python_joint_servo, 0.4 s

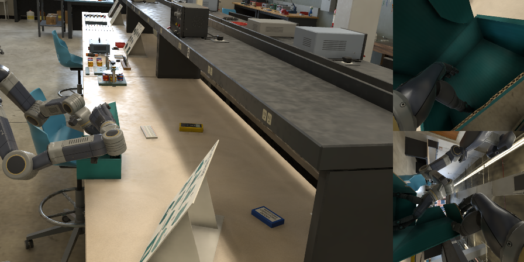R joints 48 49 -37 62 128 -104 -130, 510 -202 1098, 46 85 -25, -68 52 52, 25, tips 16 28 124, 21 68 126, 4 68 125, -12 64 122, -28 65 110. L joints -1 42 -54 84 14 -81 36, 500 -75 900, -3 2 -100, -93 36 4, 94, tips 15 8 124, 21 -101 126, 4 -103 126, -12 -101 121, -28 -99 105. Torso joints 608. Base. Camera 279 -1758 1623, 33 88 -33, 94 -33 7
right.servo_j([0.829, 0.852, -0.652, 1.090, 2.239, -1.816, -2.270])
right.gripper.move(0.025)
right.move_thumb(0.016, 0.028, 0.124)
right.move_index(0.021, 0.068, 0.126)
right.move_middle(0.004, 0.068, 0.125)
right.move_ring(-0.012, 0.064, 0.122)
right.move_little(-0.028, 0.065, 0.110)
left.servo_j([-0.023, 0.739, -0.938, 1.473, 0.239, -1.414, 0.637])
left.gripper.move(0.094)
left.move_thumb(0.015, 0.008, 0.124)
left.move_index(0.021, -0.101, 0.126)
left.move_middle(0.004, -0.103, 0.126)
left.move_ring(-0.012, -0.101, 0.121)
left.move_little(-0.028, -0.099, 0.105)
torso.move(0.608)
base.move(0.000, 0.000, 0.000)

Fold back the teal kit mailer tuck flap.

right.servo_j([0.858, 0.750, -0.639, 1.157, 2.272, -1.708, -2.058])
right.gripper.move(0.056)
right.move_thumb(0.014, 0.009, 0.124)
right.move_index(0.021, 0.083, 0.125)
right.move_middle(0.004, 0.080, 0.125)
right.move_ring(-0.012, 0.081, 0.121)
right.move_little(-0.027, 0.083, 0.109)
left.servo_j([-0.034, 0.741, -0.933, 1.434, 0.285, -1.433, 0.622])
left.gripper.move(0.079)
left.move_middle(0.006, -0.083, 0.127)
torso.move(0.607)
